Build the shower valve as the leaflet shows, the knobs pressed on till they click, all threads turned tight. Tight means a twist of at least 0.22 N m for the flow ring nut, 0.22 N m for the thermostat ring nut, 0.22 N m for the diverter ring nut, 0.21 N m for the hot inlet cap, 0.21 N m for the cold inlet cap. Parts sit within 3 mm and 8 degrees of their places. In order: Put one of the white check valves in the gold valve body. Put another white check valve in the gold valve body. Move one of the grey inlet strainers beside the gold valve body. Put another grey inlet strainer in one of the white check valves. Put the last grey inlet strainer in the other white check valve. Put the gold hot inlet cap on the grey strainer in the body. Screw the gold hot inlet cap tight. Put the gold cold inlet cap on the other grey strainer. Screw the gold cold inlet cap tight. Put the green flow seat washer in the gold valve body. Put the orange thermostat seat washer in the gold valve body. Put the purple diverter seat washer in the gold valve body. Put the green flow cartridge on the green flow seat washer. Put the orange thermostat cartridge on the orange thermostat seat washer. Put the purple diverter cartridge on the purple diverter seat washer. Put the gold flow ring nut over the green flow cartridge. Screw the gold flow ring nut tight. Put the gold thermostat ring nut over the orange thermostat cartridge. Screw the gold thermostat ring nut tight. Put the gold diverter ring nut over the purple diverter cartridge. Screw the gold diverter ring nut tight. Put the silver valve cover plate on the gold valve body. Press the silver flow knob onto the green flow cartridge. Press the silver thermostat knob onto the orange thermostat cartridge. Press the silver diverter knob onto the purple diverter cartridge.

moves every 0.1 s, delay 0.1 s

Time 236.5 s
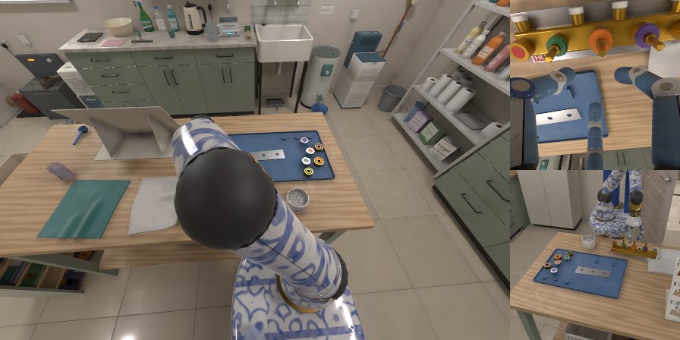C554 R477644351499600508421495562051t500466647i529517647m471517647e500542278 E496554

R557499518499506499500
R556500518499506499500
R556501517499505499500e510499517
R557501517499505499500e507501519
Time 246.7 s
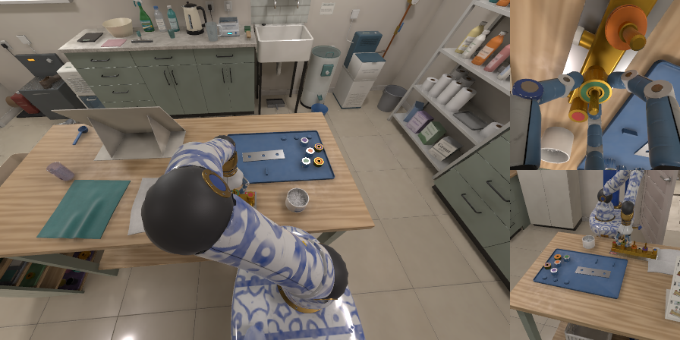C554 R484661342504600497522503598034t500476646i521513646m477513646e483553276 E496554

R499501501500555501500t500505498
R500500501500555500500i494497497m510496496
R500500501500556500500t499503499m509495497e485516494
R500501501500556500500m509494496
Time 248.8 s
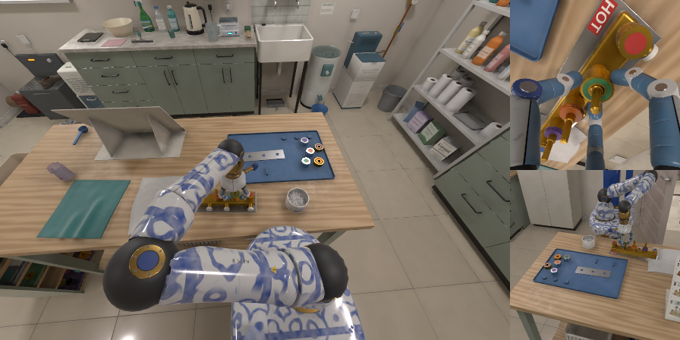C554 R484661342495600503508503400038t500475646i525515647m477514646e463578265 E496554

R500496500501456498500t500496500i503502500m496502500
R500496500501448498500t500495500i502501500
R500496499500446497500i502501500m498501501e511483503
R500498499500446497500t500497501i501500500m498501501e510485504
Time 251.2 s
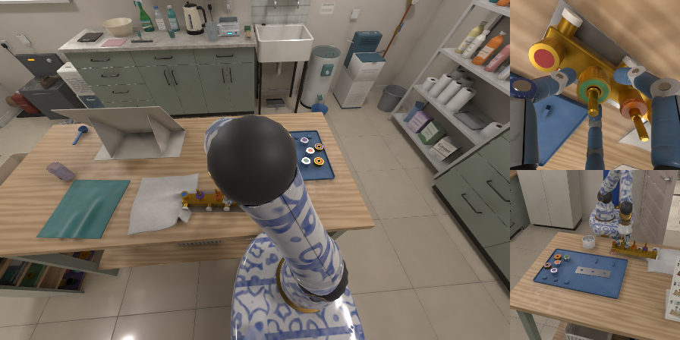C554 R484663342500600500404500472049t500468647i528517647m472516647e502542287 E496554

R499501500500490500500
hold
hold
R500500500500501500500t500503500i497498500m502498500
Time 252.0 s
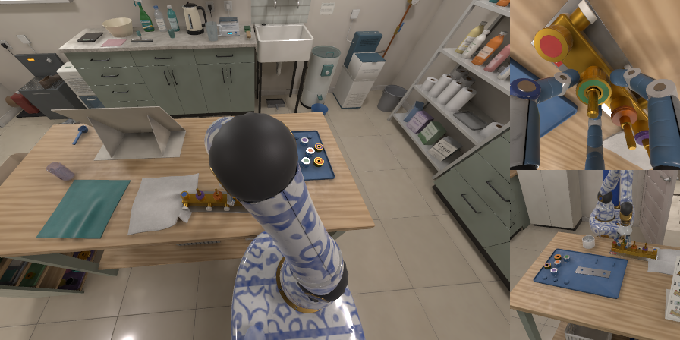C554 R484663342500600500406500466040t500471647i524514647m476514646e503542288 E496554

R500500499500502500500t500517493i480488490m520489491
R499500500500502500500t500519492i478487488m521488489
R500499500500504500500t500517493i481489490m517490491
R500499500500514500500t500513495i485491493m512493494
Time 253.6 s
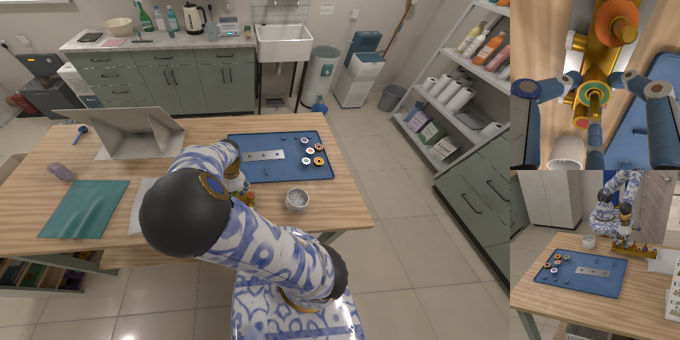C554 R484663342500600500545500589034t500474646i520513646m478512646e482554275 E496554

R499500500500557501500
R498500500500557501500i490491495m511493495e481520489
R499500500500557500500
R499500500500556500500t500508497i490493495m510490495
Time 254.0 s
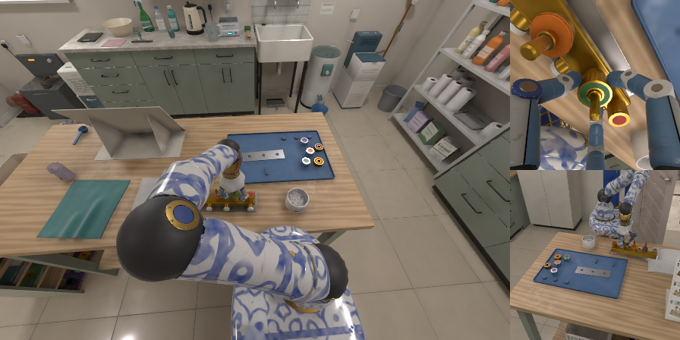C554 R484663342500600500598500522034t500475645i521512646m479515646e473562270 E496554

R499500500500556500500e483521492
R499500500500557500500
R499500500500557500500t500507498i489494495m509488495
R499500500500557500500e487522494
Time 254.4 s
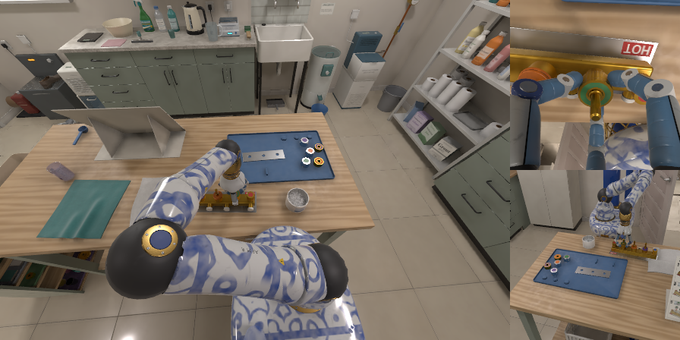C554 R484663342500600500585500448034t500475645i522512646m479515646e468569268 E496554

R499501500500557500500
R498501500500556500500i489495495m508489495e489521496
R499500500500552500500t500506498i489496496m506490496
R499500501500533500500i490497496m505491496
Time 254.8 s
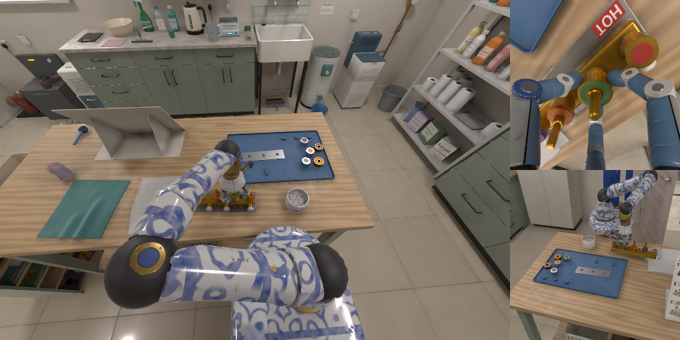C554 R484663341500600501516501401034t500475646i523512646m479514646e463578265 E496554

R499501501t500506498i490498497m505491497
Rt500505498m505492497
Rt500506498i489497496m506492496
Rt500505498i492497497m505494497
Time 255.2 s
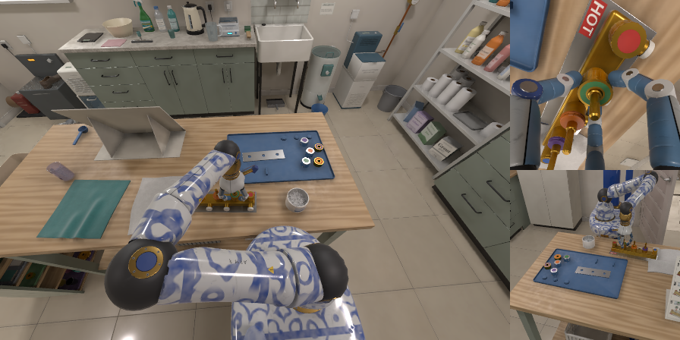C554 R484663342500600501496501400035t500474646i522513646m478512646e462581265 E496554

Rt500502499i498498499m502499499
R499500500500498500500t500499500i501499500m500502500e499503500
Ri501500500m499502500
R500500500499494500500t500498500i501500500m498502500
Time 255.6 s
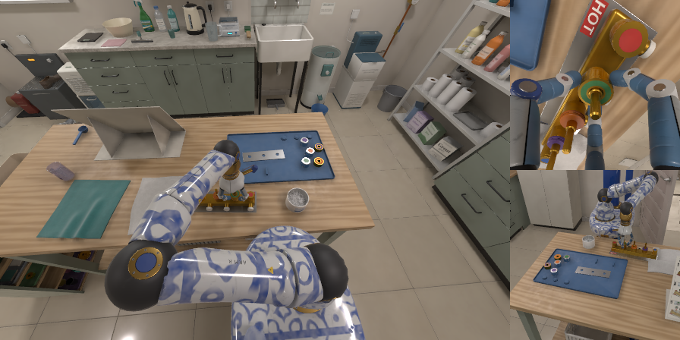C554 R484663342500600501498501400038t500473646i524514647m478513645e462582265 E496554

R501497501499475500500t500497500i501500500m497502501
R500494501500456500500t500496500i503501500m496502501
R501493500500448500500i503501499m497501500e511480501
R501494499500446500500e511480501
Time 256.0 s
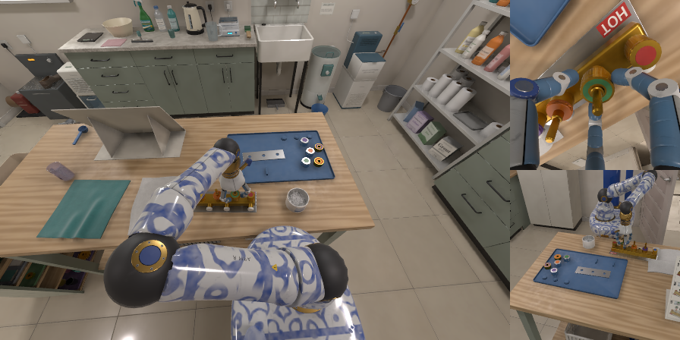C554 R484661342500600500552500415045t500469646i527515646m474515646e465574266 E496554

R500496500500446500500t500499500i501501500m499501500e513479503
R500498500500446500500t500499500m498501500e514479505
R500500500500446500500m498501501
R500500500500446500500t500499500
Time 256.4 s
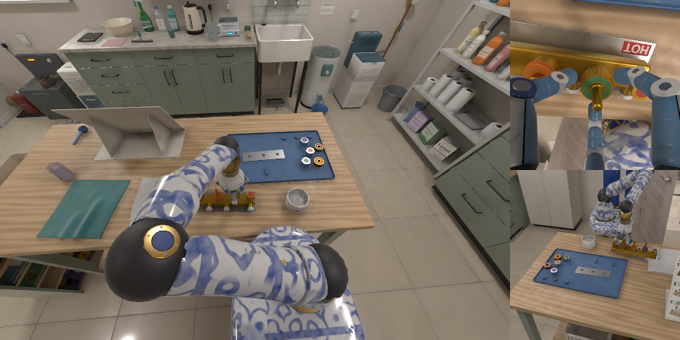C554 R484660342500600500598500482048t500468646i528516646m473516646e471565268 E496554

R501499500500446500500e516481507
R501499500500447500500
R500500500500447500500
R500500500500446500500e518482509
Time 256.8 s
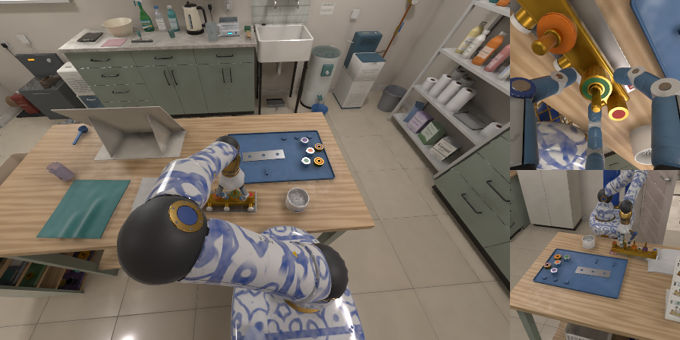C554 R484660342500600499580500560049t500468646i528516646m472516647e479556272 E496554

R500499500500446501500
R500499500500447501500e519485510
R500499500500447500500
R500500500500446499500
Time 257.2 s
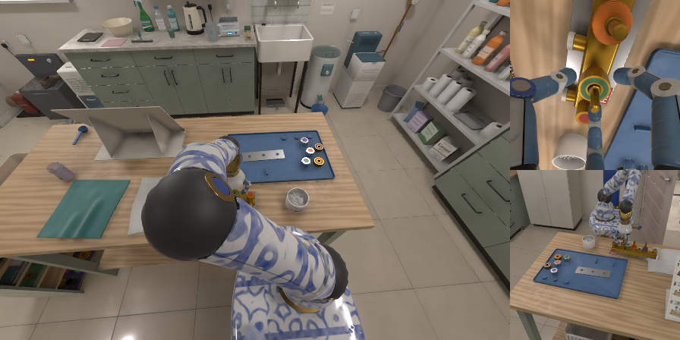C554 R484660342500600499509501600049t500468646i528516646m472516647e488549276 E496554

R500500500500446500500e518488511
R500499500500447500500
R500499500500447500500
R500500500500446500500e515493510
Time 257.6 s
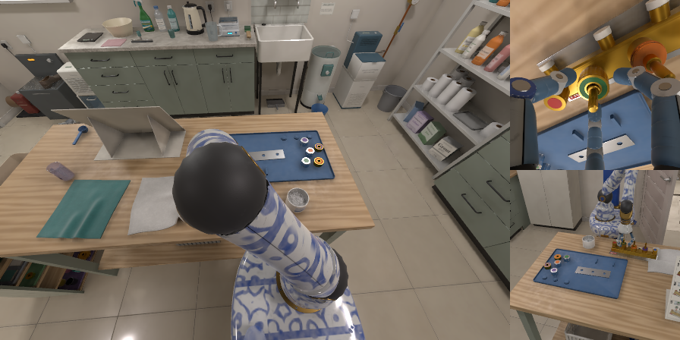C554 R484660342501600500440500580049t500468646i528516646m472516647e494546280 E496554

R500503500500446500500
R500505499500447500500
R501506500500447500500e508498511
R501506500500450500500e506499509
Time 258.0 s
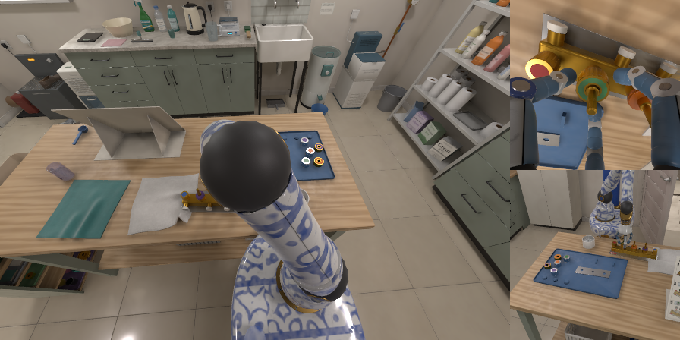C554 R484662342500600500400500509049t500468646i528516646m472516647e500543285 E496554

R500504500500469500500
R500501500500490500500
hold
hold
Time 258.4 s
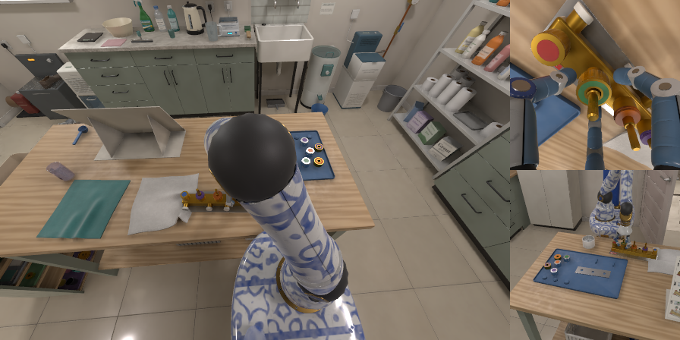C554 R484663342501600500404501471049t500468646i528516646m472516647e502543288 E496554

R500499500500501500500t500504500i496498500m504498500
R500499500500502500500
R500500500500502500500t500504500i496498500m504498500
R500500500500502500500t500501500i499499500m501499500
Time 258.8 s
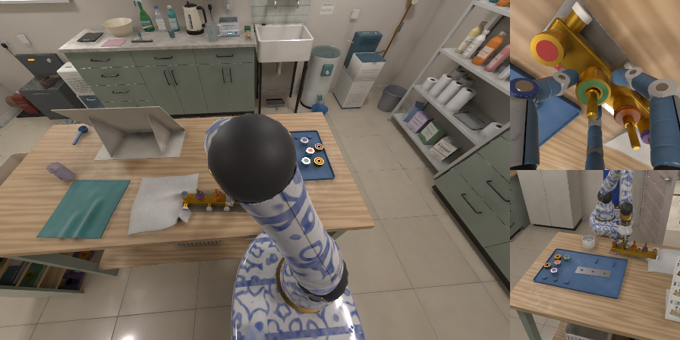C554 R484663342501600500404501473042t500471646i525515646m475514647e502542287 E496554

R500500500500502500500t500508498i490494496m511494496
R500500500500502500500t500519492i477486487m524486487
R500500500500502500500t500529485i467481477m533481477
R500500500500504500500t500522489i475485484m525485484
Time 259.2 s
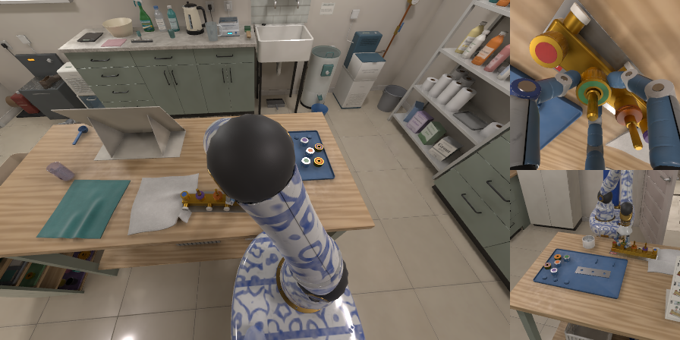C554 R484663342501600500403501476033t500473646i521512645m480512645e502543287 E496554

R500499500500514500500t500519491i478488488m521487488
R500499500500527500500
R500499500500540500500t500520490i476487486m522485486
R500499500500551500500e486505491
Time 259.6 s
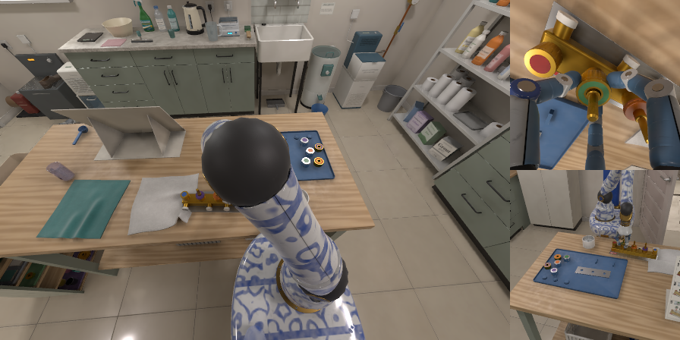C554 R484663342501600500401501516033t500474645i521512645m480512645e499543286 E496554

R500499500500555500500
R500499499500555500500t500521490i475486485m524484485e483508489
R500499499500555500500t500523489i474485484m525484483
R500499499500556500500m526483483
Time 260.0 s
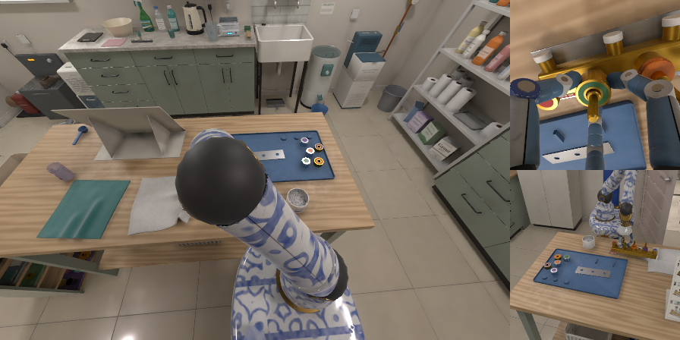C554 R484664342501600500438501579033t500474645i520512645m480512645e494546282 E496554

R500499499500556500500e482511488
R499499499500555500500
R499499499500555500500e480514487
R499499499500556500500t500522490i476484485
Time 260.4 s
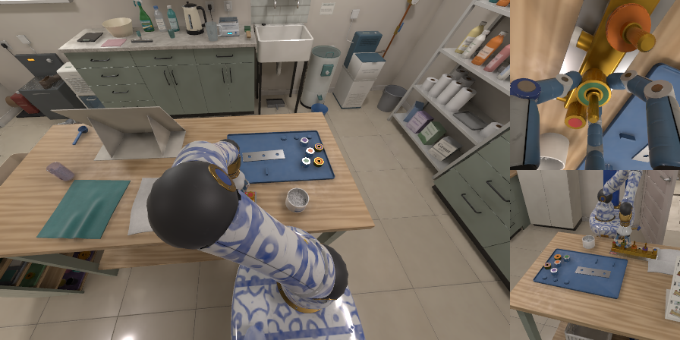C554 R484664342500600499519501598032t500474645i519512644m479512645e486551278 E496554

R499500499500556500500t500521490i477484485m526484483
R498500499500555500500m525484484e481518488
R498499499500555500500t500519491i478485486m524484485
R498499499500556500500e482520489
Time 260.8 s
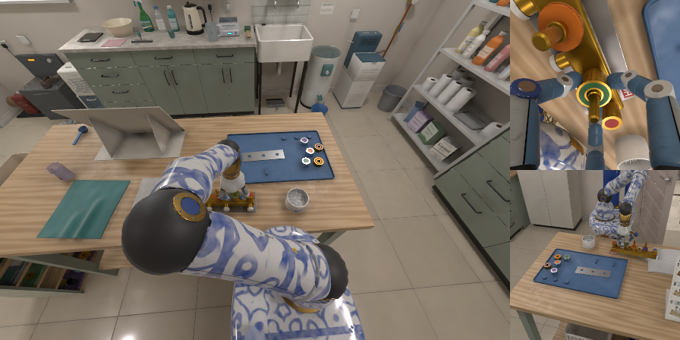C554 R484664342500600500592500540033t500475645i520513645m479513645e475560272 E496554

R498500500500556500500
R498500500500555500500e484521491
R498499500500555500500
R498499500500556500500
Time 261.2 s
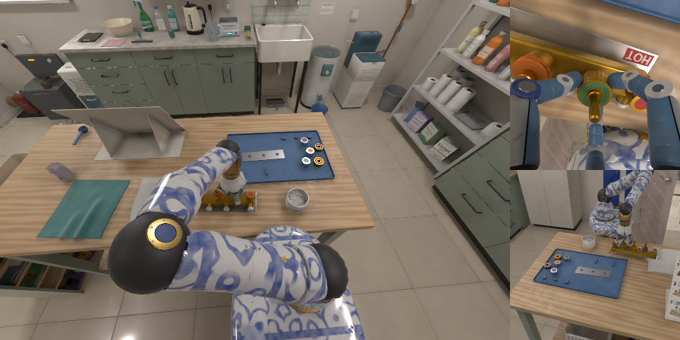C554 R484664341500600500590500456033t500475645i520513645m480513645e468569268 E496554

R498500500501556500500e487521494
R498500501501556500500
R498500501500556501500i475484485m523482485e489521496
R499500501500552501500
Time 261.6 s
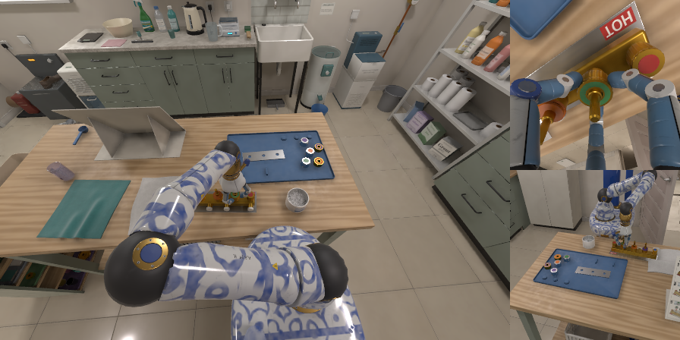C554 R484664342500600501535501406033t500475645i521512645m481514645e464576266 E496554

R499499501500531500500
R499499501500510500500
Rt500520491i473485484m522481485
R499499501500500500500
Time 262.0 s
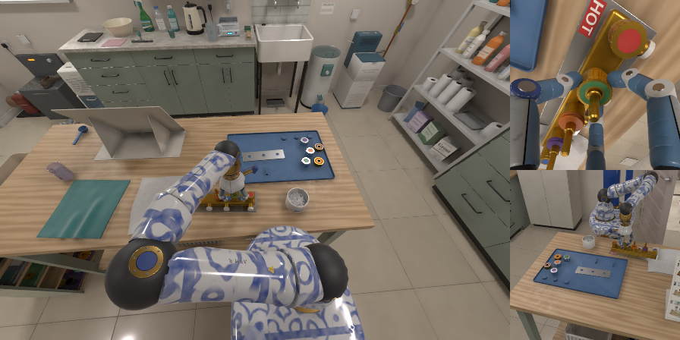C554 R484664341500600501496501400033t500475645i522512645m481513645e462581265 E496554

hold
Rt500515493i479489489m518486489
R499500501500499500500t500505498i493496497m506495497
R499500502500498500500t500499500i501500500m500501500
R499499502500497500500t500499500i501500500m499501500
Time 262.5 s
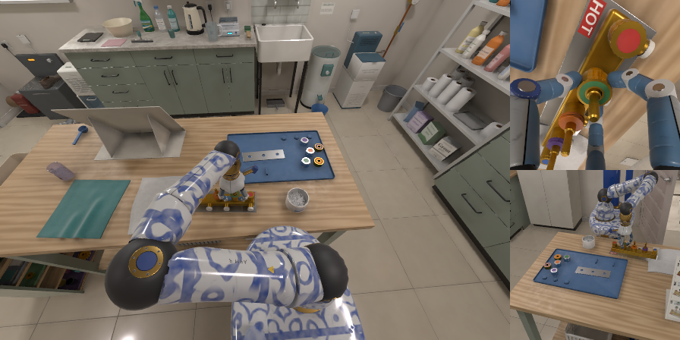C554 R484664341500600500496500400034t500474645i522512645m481513645e462581265 E496554

R500499501500494500500t500498500i501500500m498500500
R501497500500475500500t500498500m498500500e504492501
R501495500500456500500t500498500i500500499m498501500
R500494500500448500500t500499500
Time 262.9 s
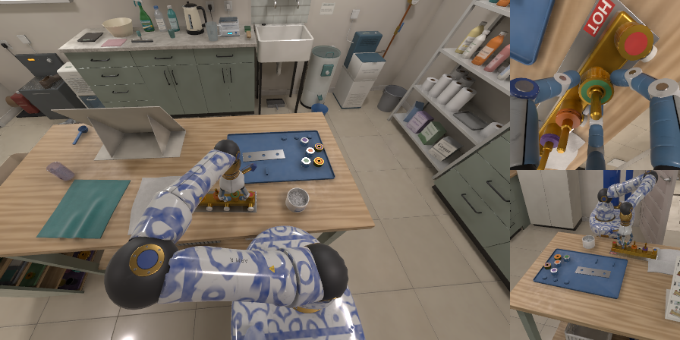C554 R484663342500600500515501401039t500472645i525514646m479514645e463579265 E496554

R500493500500446500500e512478503
R500495500500446500500i500499500e512480504
R500499500500446500500i501500500m499500500e514480505
R500500500500446500500
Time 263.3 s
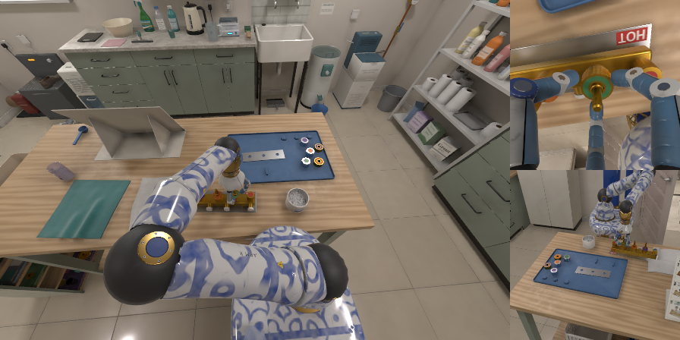C554 R484661342499600500588500452041t500471645i525514645m477515645e470567267 E496554

R500499500500446500500t500499501i501501501m497501501
R501499500500446500500t500498501i502501501m497501501e515481507
R501500500500446500500i501501501m497501501
R500500500500447500500t500498500i501501500
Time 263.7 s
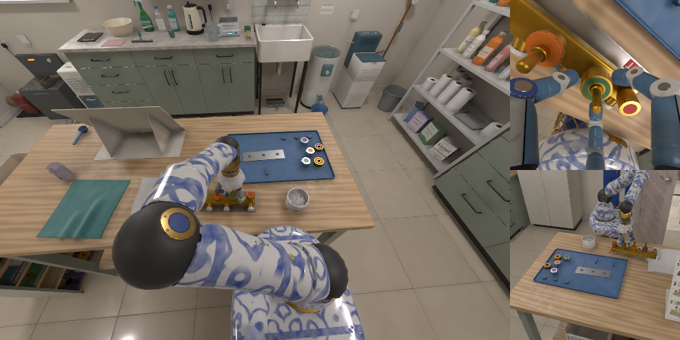C554 R484661342500600499597501523044t500470646i526515646m475516646e475560270 E496554

R500499500500447500500i501501500m498500500e518482509
R500499500500446500500
R500500500500446500500m499500500
R500500500500446500500i501500501e519487509
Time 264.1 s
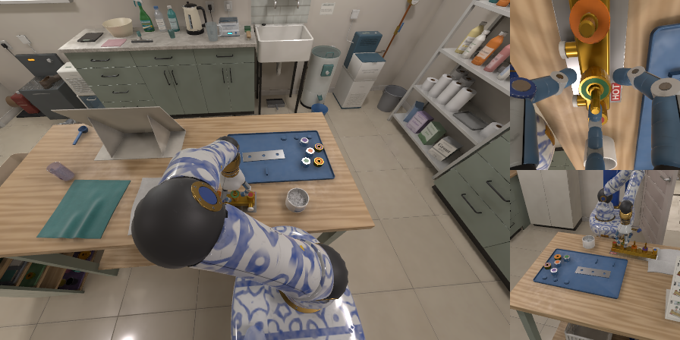C554 R484661342500600499539501592048t500468646i528516646m472516646e486551276 E496554

R500499499500447500500
R500499499500447500500e518489510
R501499500500446500500
R500500500500446500500t500499501
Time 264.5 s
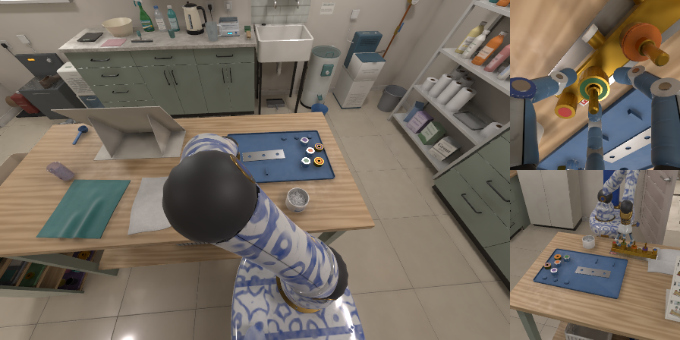C554 R484661342501600500467500595049t500468646i529516647m472516646e492547279 E496554

R500500500500447500500e514493510
R500502500500447500500
R500505500500446500500
R500507500500446500500e508499511
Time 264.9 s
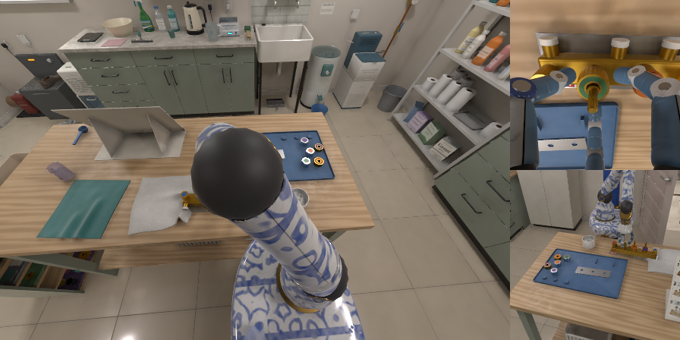C554 R484661342500600500408500539049t500467647i529516647m472516646e499543284 E496554

R500506500500450500500e506500509
R500503499500470500500
R501501500500490500500
R500500500
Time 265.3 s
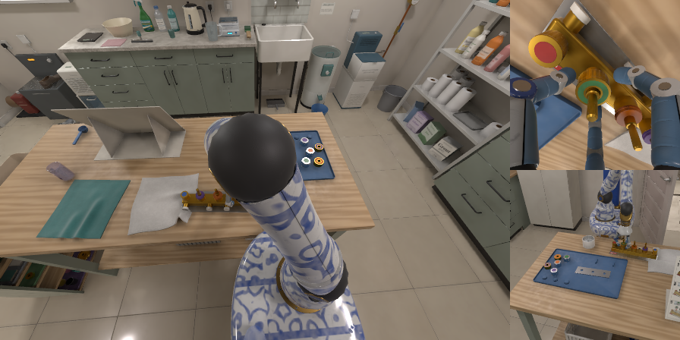C554 R484664342500600500404500473049t500467647i529516647m472516646e502542288 E496554

hold
hold
hold
R500500500500501500500t500506500i495498500m504498501
R500500500500502500500
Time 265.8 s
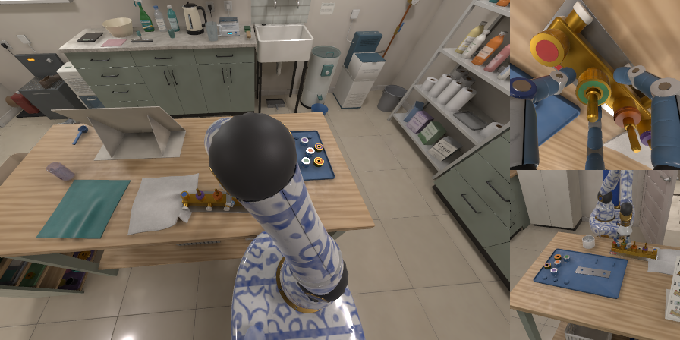C554 R484664342500600500404500472049t500467647i528516647m472516646e502543288 E496554

R500499500500502500500t500506500i495497500m504498500
R500499500500502500500t500504498i496497498m505497498
R500500500500502500500t500513495i485491493m515491493
R500500500500502500500t500517493i480489490m520488490
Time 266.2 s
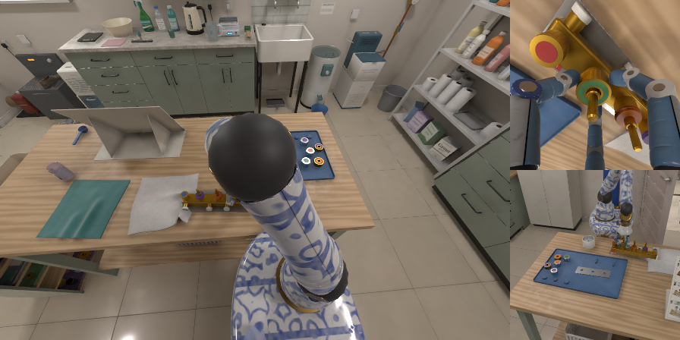C554 R484664342500600500403501475037t500472647i523513646m478513646e502543288 E496554

R500499500500502500500t500522490i476486486m523487486
R500499500500504500500t500517493i482489491m517490491
R500499500500513500500t500515494i484490492m515491493
R500499500500525500500i484491492m514491493
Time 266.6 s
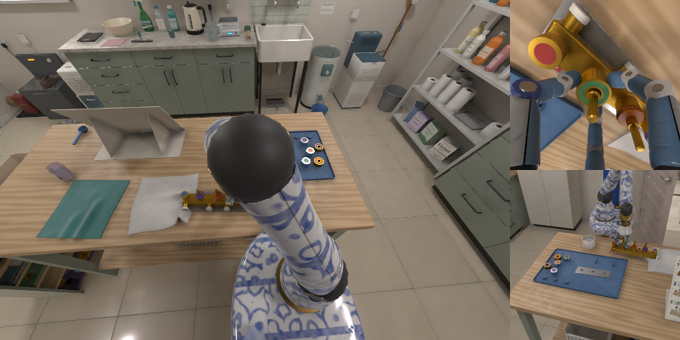C554 R484664342501600500402501481033t500474646i521512645m480512645e501543287 E496554

R500499499500538500500
R500499499500547500500e487505491
R500499499500551500500t500518492i481488490m518489490
R500499499500552500500t500519491i479487488m520487488
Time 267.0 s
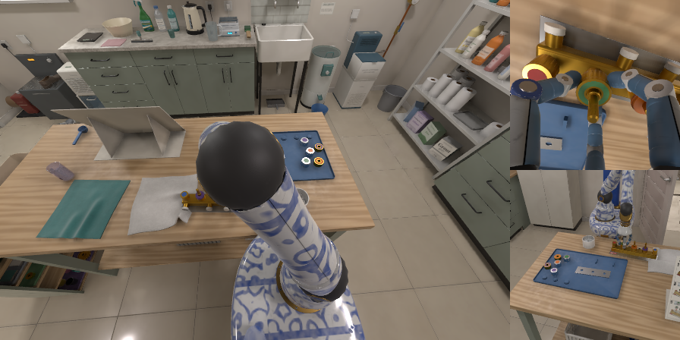C554 R484664342501600500409501541034t500474646i521512645m479512645e496545284 E496554

R500499499500552500500t500520490i479486487m522487487e484508490
R499499499500552500500t500520491
R499499499500552500500t500521491i478485487m523486487e483510489
R499499499500551500500t500521490i477484486m524486485
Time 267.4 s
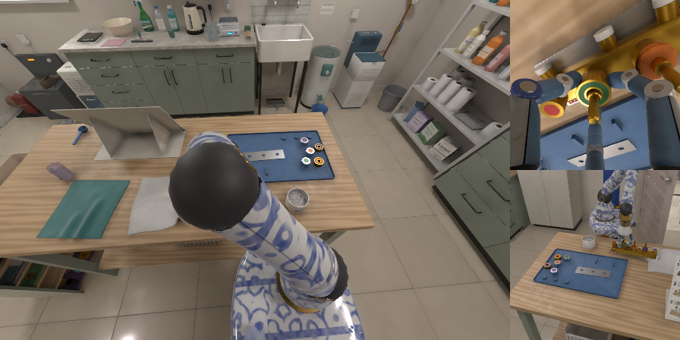C554 R484664342501600500458501591033t500474646i520512645m479512645e491548281 E496554

R499499499500551500500e482512488
R498499499500552501500m524486486
R498499499500552500500
R498499499500552500500e481516488
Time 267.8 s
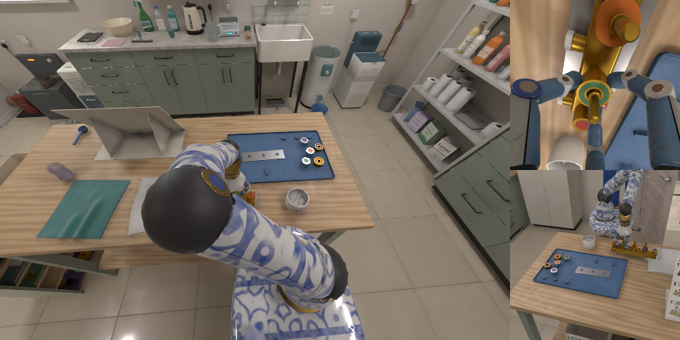C554 R484664342500600499535500594033t500475646i520513645m479512645e483553276 E496554

R498499500500552500500m523484485
R498499500500552501500e483518490
R498499500500552501500
R498499500500551500500
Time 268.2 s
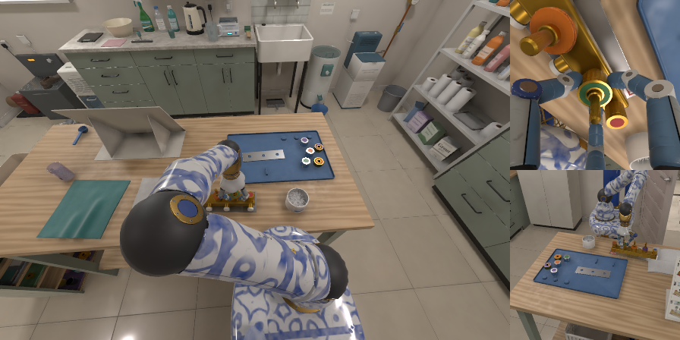C554 R484664342500600499592501539033t500475645i521513645m480513645e475560272 E496554

R498499500500551500500e484519491
R498499500500550500500
R498499501500540500500
R498499501500528500500t500519491m522483486
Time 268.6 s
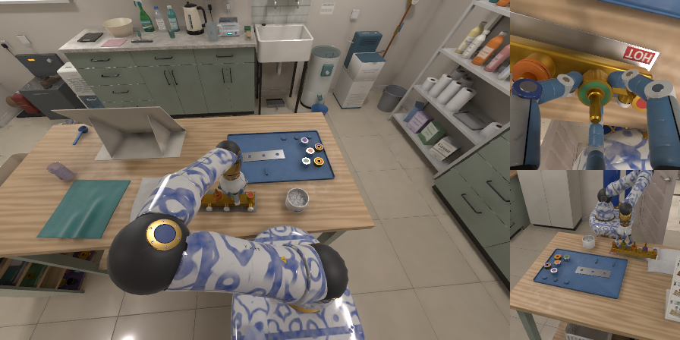C554 R484664341500600500590500456033t500476645i521513646m480514645e468570268 E496554

R498499501500514500500
R499499501500504500500
hold
hold
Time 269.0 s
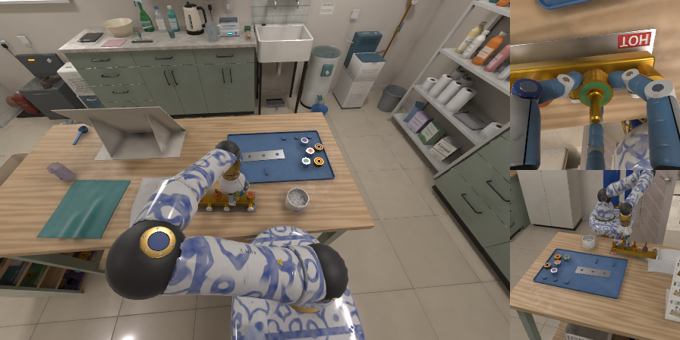C554 R484664341500600500580500440033t500476645i521513646m480513645e467571268 E496554

R499499501500511501500e497506498
R499499501500524501500
R498499501500536500500
R499499501500543500500
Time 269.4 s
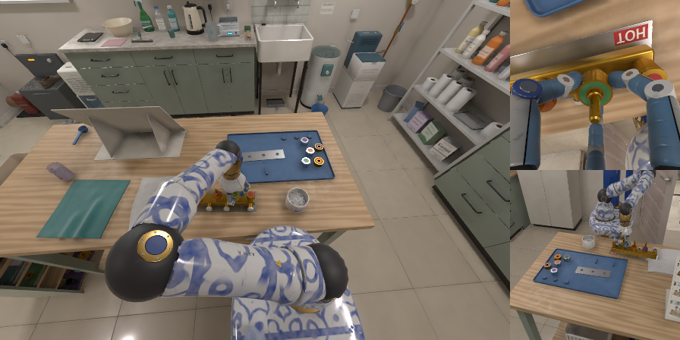C554 R484664341500600500567500426033t500475645i521513646m480513645e466573267 E496554

R499500501500537500500t500518492i476485486m521482487e492514497
R499500501500527500500
R499499501500514501500i476485486m519483487
R500499501500504501500
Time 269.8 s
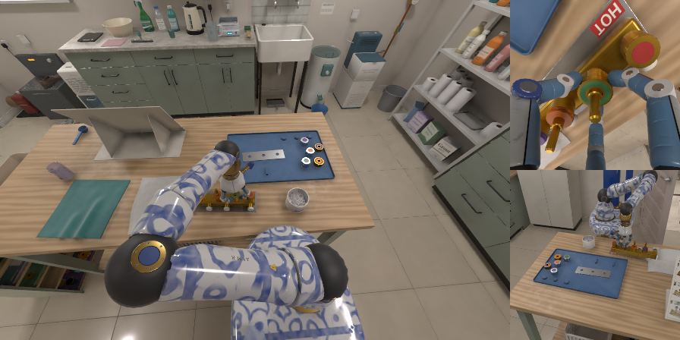C554 R484664341500600500519500402033t500475646i522512646m481513645e463578266 E496554

Rt500518492i477486486m518484488
Rt500517492i477487487
Rt500513495i482490491m514488492
R499499501500499500500t500505499i494496498m505496498
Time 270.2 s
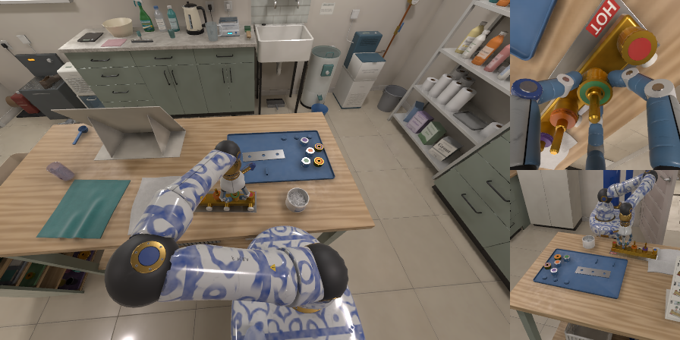C554 R484664341500600500515500401033t500475646i522512646m481513645e463578266 E496554

R499499501500498500500t500499500i501500500m499500500
R500500501500497500500t500499500m499500500
R500500501500494500500t500498500i501500500m499500500
R500497501500475500500t500498500i501500500m498501500
